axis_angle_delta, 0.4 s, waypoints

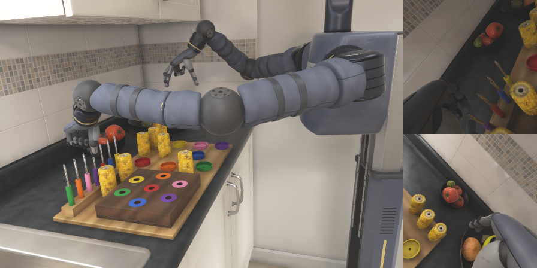R 544 -284 246, 0 0 -100, 100 0 0, 96, tips 15 -12 123, 23 106 124, 6 106 125, -10 40 66, -21 39 60. L 742 173 129, 6 -8 -99, -66 74 -10, 6, tips 18 -31 107, 18 -62 108, 6 -43 74, -10 -40 66, -22 -39 60. Base. Camera 353 971 437, 9 -95 -31, -100 -8 -6

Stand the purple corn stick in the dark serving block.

right position: 0.0 0.0 0.0; rotation: 0.06 -1.00 0.01 0.1; thumb: 0.0 0.0 0.0; index: 0.0 0.0 0.0; middle: 0.0 0.0 0.0; ring: -0.1 0.0 0.0; little: 0.0 0.0 0.0
left position: 0.1 0.0 -1.3; rotation: 0.38 -0.85 0.36 0.1; gripper: 0.7; thumb: 0.0 0.0 0.0; index: 0.0 0.0 0.0; middle: 0.0 0.0 0.1; ring: 0.0 0.0 0.0; little: 0.0 0.0 0.0
base: 0.0 0.0 0.0
